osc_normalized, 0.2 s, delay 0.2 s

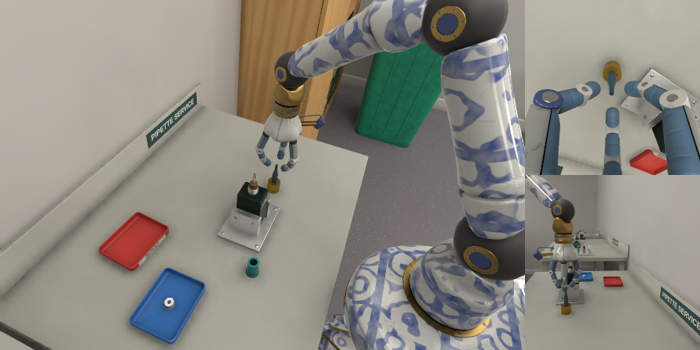R 479 -206 868, 0 0 -100, -3 100 0, 34, tips 0 -25 147, 22 13 147, -21 12 147. Base. Camera 319 432 1433, 21 -69 -69, -93 -37 9

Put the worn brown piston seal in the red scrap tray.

[0.007, 0.121, 0.233, 0.008, 0.005, -0.110, 0.52, 0.000, 0.000, 0.000, 0.000, 0.000, 0.000, 0.000, 0.000, 0.000, 0.000, 0.000, 0.000]
